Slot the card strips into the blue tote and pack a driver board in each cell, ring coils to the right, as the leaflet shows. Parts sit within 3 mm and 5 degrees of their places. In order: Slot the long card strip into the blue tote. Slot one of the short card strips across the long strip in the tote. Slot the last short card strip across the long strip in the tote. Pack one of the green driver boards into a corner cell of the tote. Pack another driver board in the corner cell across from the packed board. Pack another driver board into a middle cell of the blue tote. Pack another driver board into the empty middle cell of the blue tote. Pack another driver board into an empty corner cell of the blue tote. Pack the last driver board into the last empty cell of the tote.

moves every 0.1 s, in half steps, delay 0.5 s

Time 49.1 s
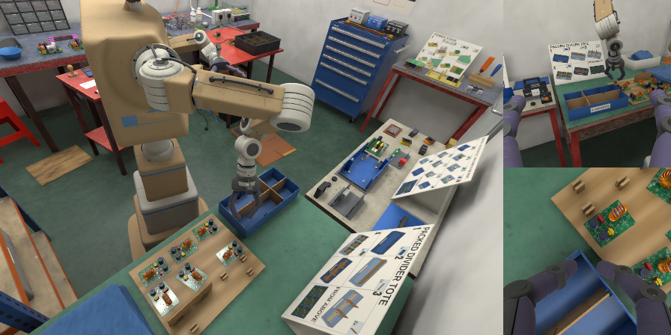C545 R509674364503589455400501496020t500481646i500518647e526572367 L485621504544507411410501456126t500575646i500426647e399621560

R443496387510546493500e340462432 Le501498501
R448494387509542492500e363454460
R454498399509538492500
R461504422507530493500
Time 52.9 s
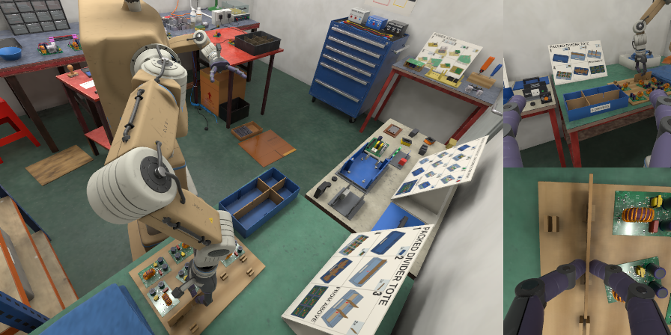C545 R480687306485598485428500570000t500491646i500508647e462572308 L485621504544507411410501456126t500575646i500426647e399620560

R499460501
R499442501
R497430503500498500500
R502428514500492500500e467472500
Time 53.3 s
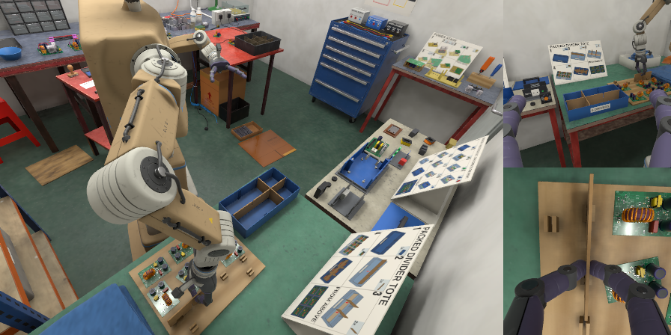C545 R480687306485598485428500570000t500494645i500507646e462572308 L485621504544507411410501456126t500575646i500426647e399620560

R510436534500484500500
R523462563500472500500
R531482588500458503500
R538494601501450501500
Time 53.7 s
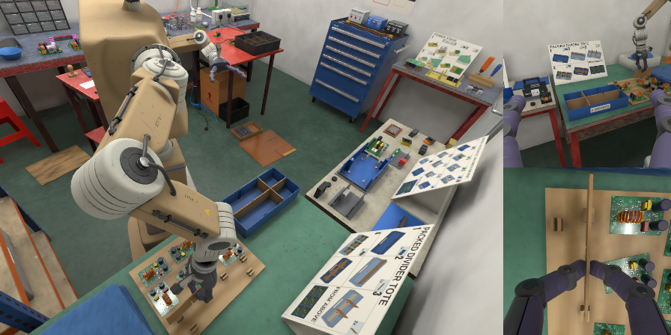C545 R480678306486598485428500570000t500493645i500507646e458568308 L485621504544507411410501456126t500575646i500426647e399620560

R536498605500448500500
R536500605500448500500
R538500606500448500500
R536500605501450501500
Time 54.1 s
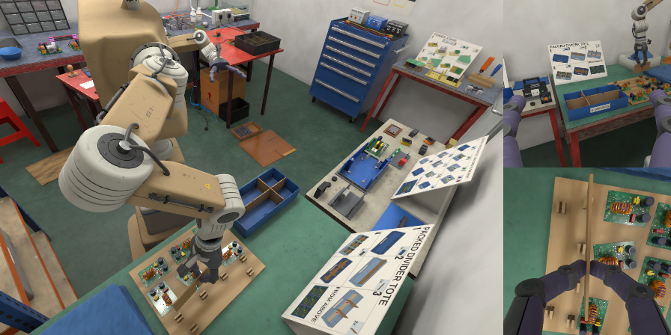C545 R484668315488598483418501558000t500493645i500507646e456564308 L485622504544507411410501456126t500575646i500426647e399620560

R536500605501450501500
R538500606500448500500e625538589
R536500602500448500500e617518604
R538498604500448500500e609498617
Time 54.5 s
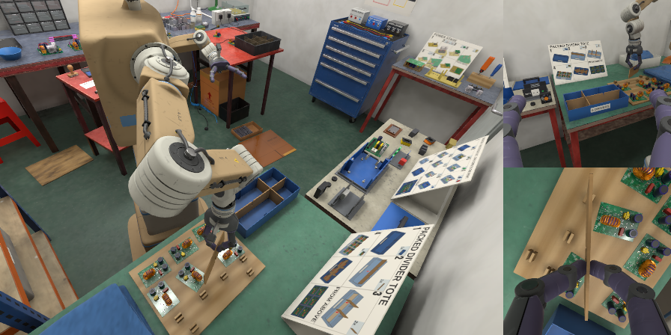C545 R493668337495598479403500524000t500493645i500507646e475568311 L485621504544507411410501456126t500575646i500426647e399620560

R536498602500450500500e594480623
R536498602500450500500e576472628
R538498601501448499500e557468621
R531498591501454499500e538474601
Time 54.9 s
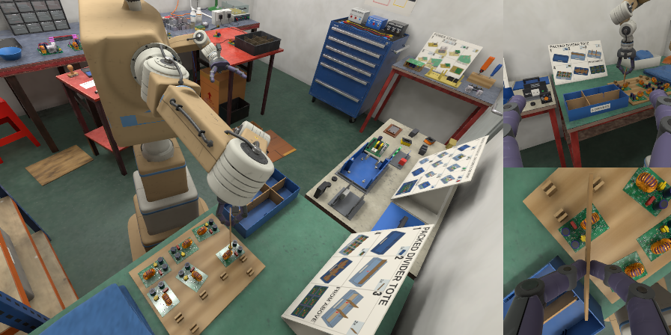C545 R502669361503598479402500482000t500493645i500507646e507577330 L485622504544507411410501456126t500575646i500426647e399621560

R526500576500462500500e523488579
R520502558501472501500e510496550
R513506535503482500500
R505502517
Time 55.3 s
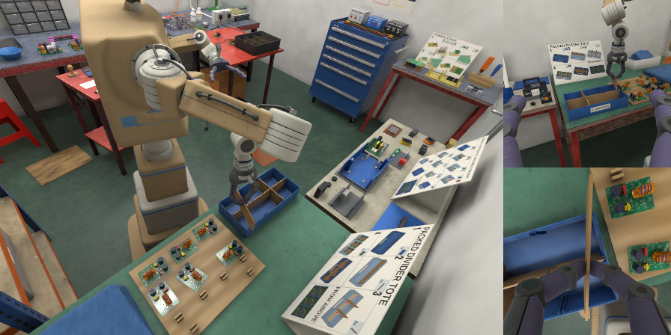C545 R510669380510598481412500452000t500493645i500507646e521574350 L485622504544507411410501456126t500575646i500426647e399621560

R498500504501496499500
hold
R497498497500500500500
R499500499
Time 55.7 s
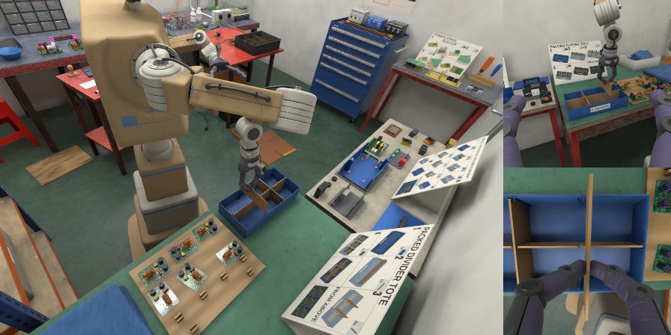C545 R516670394514598484426499432000t500493645i500507646e526571367 L485622504544507411410501456126t500575646i500426647e398621560

R500502497499502501500
R500506497497502503500
R500508497496500504500
R502510496497500503500
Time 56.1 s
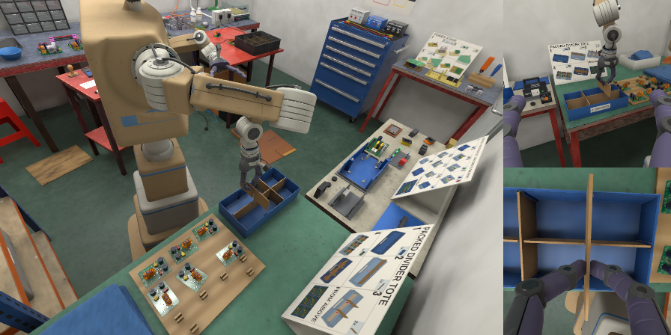C545 R516670396515598485429500430000t500493645i500507646e527571369 L485622504544507411410501456126t500575646i500426647e398620560

R502508496
R502508496
R500508497
R499508499
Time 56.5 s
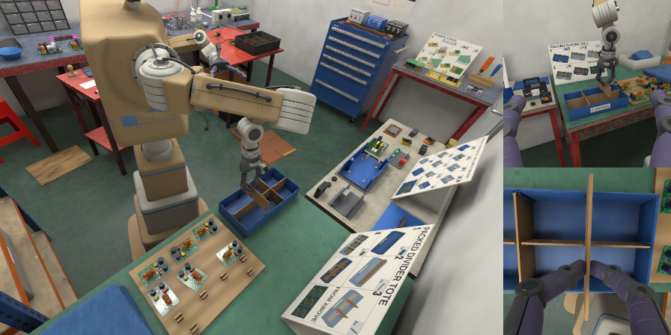C545 R516671395513598483428498431000t500493645i500507646e527572369 L485622504544507411410501456126t500575646i500426647e398620560

R496508501
R493506504
R493506504
R496508501
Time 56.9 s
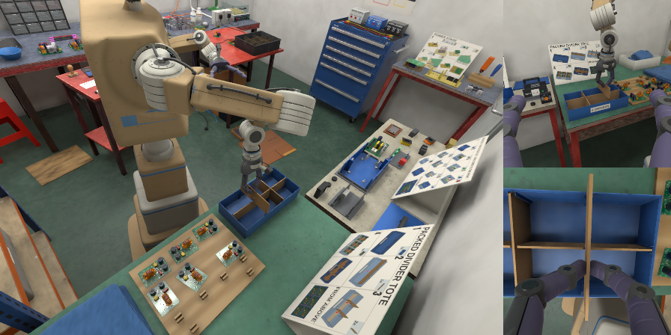C545 R517674395512598482428496431000t500493645i500507646e527573369 L485622504544507411410501456126t500575646i500426647e398620560

R499508499
R500506497
R503506494
R503506494
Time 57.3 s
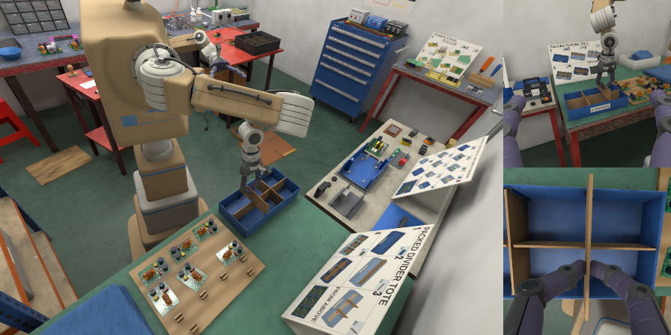C545 R516676395512598483428497431000t500493645i500507646e527575370 L485622504544507411410501456126t500575646i500426647e398620560

R502508496
R499508499
R496508501
R494506503
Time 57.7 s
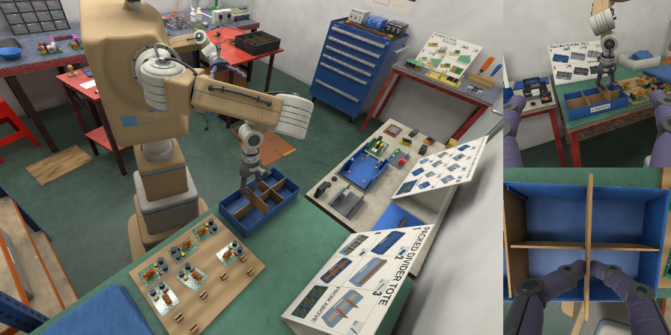C545 R517678395512598483428497431000t500493645i500507646e527577370 L485622504544507411410501456126t500575646i500426647e398620560

R494506503
R496508501
R499508499
R502506496
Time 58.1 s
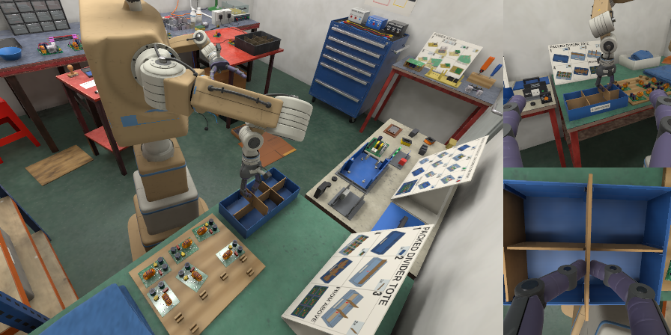C545 R517680395512598483428496431000t500493645i500507646e526578370 L485622504544507411410501456126t500575646i500426647e398620560

R505506493500500500500
R503506494
R500508497
R496508501
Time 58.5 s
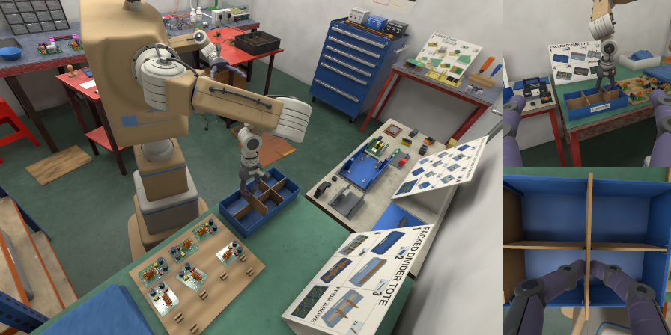C545 R516682395512598482428496431000t500493645i500507646e526579371 L485622504544507411410501456126t500575646i500426647e398620560

R494508503
R493506504
R494506503
R496506501
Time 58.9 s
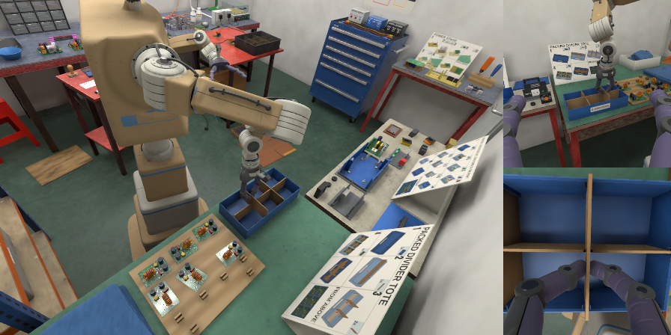C545 R517683395512598482428496431000t500494645i500507646e526580370 L485622504544507411410501456126t500575646i500426647e398620560

R500506497
R502506496
R502506496e496514490
R499508499
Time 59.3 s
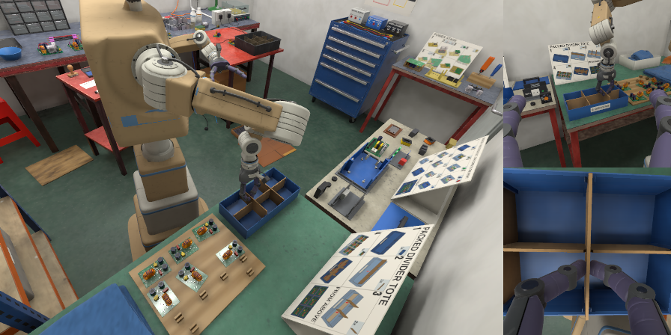C545 R516685395512598482428496431000t500493645i500507646e526582372 L485622504544507411410501456126t500575646i500426647e398620560

R497506500
hold
hold
hold
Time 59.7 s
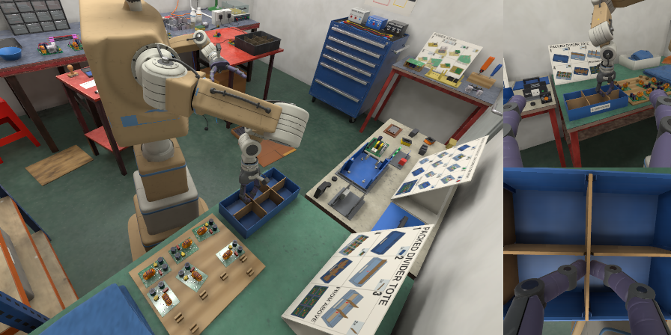C545 R517687395512598482428496431000t500493645i500507646e526583371 L485622504544507411410501456126t500575646i500426647e398620560

R499498499
Rt500514493i500479488
Rt500505498i500491497
Rt500499500i500501500
Rt500497500i500503500
Rt500495500i500505500
Rt500492500i500507500
hold
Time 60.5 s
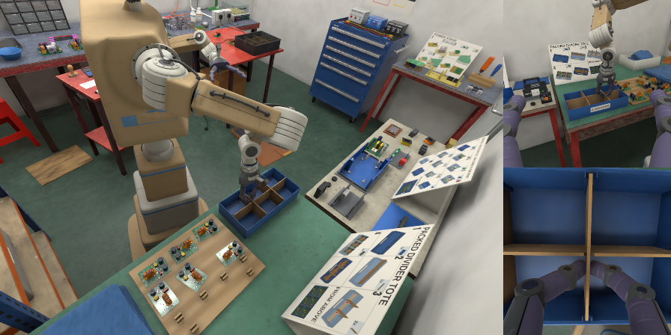C545 R517688395512598482428496431000t500493645i500507646e525585370 L485622504544507411410501456126t500575646i500426647e398621560

hold
R497496500
R497484500
R499468499
R499452499
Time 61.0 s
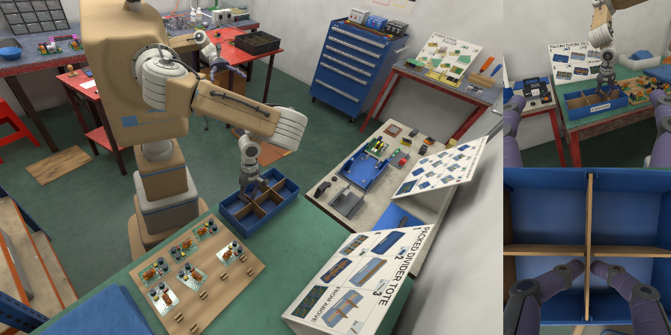C545 R517688395512598482428496431008t500488645i500512646e525585370 L485622504544507411410501456126t500575646i500426647e398621560

R499444499
R499448499
R499460499
R497478500
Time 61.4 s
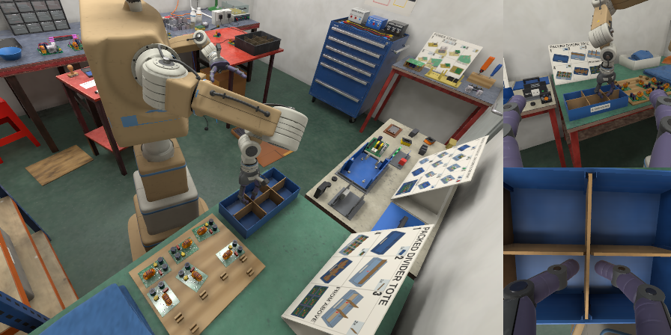C545 R517688395512598482428496431016t500483645i500516647e525585370 L485622504544507411410501456126t500575646i500426647e398621560

hold
hold
hold
R497498497
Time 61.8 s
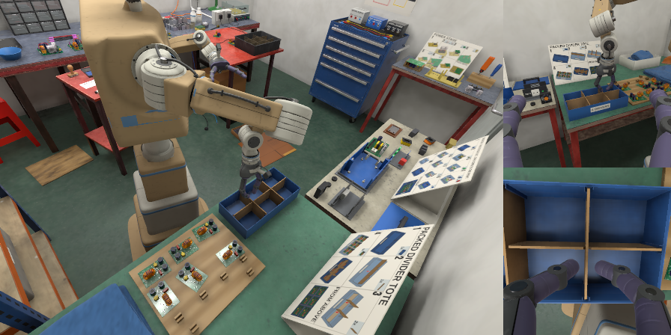C545 R517678395512598483428497431016t500483645i500516647e526578368 L485622504544507411410501456126t500575646i500426647e398621560

hold
L497492500
R499500499e500498503 L497484500e504488499
Re498496504 L499476499e506478497
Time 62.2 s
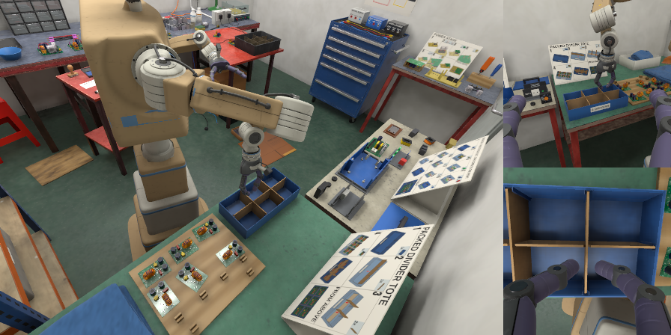C545 R517675395512598482428496431016t500483645i500516647e526577369 L485622504544507411410501456126t500575646i500426647e398621560

Re498492507 L497468497e506468497
Re497490506 L497466497e504466499
Re497488506 L496460498e503462500
R497498500e497488506 L499462499e504462499
Re497486506 L499462499e504462499
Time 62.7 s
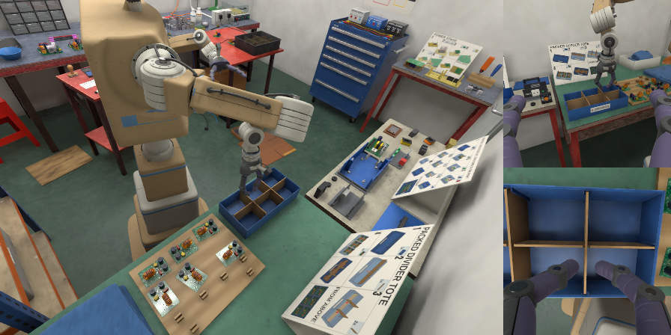C545 R517675395512598482428496431016t500483645i500516647e526576369 L485620504544507411410501456126t500575646i500426647e399620560

Re496488504 L499466499e504466499
R499496499e497492503 L496472498e503474500
Re499494501 L496482498e503484500
hold
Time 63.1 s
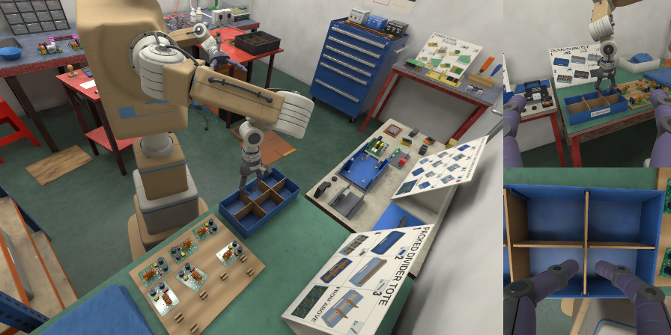C545 R517675395512598482428496431016t500483645i500516647e526574370 L485614504544507411410501456126t500575646i500426647e399613560

L499496499
hold
hold
R494496497500504500500t500498500i500502500
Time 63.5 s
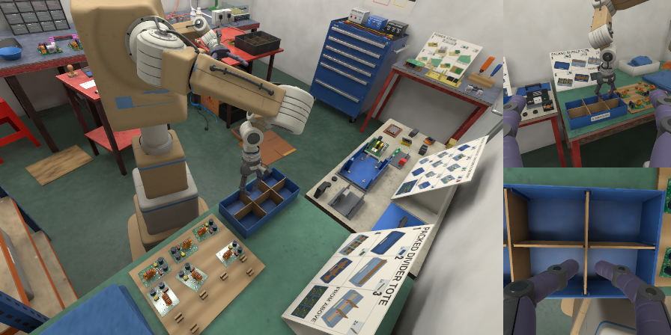C545 R517675395512598482428496431016t500483645i500516647e525572371 L485607504544507411410501456126t500575646i500426647e399607559

R484498488501518501500t500495500i500505500
R469498475504534502500
R455498463506550503500
R445500455508562503500
R443500452508566503500
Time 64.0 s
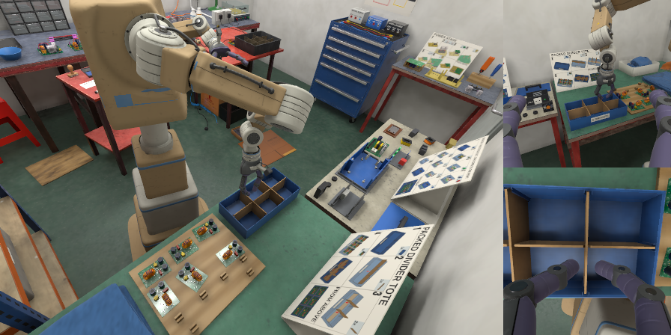C545 R517675395512598482428496431016t500483645i500516647e525572370 L485606504544507411410501456126t500575646i500426647e399606559

R440500452508568500500
R441498453508568500500
R441498453508566500500
R440500452507566499500
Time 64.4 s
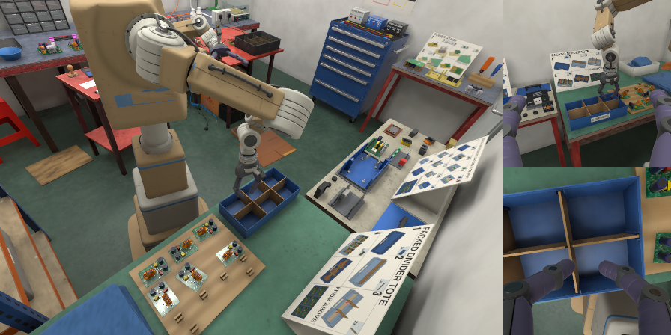C545 R511675391507598482414497448025t500479646i500520647e524572365 L485606504544507411410501456126t500575646i500426647e399606559

R440500452509566498500
R440500452509568498500
R439500450509568495500
R440502455507566493500
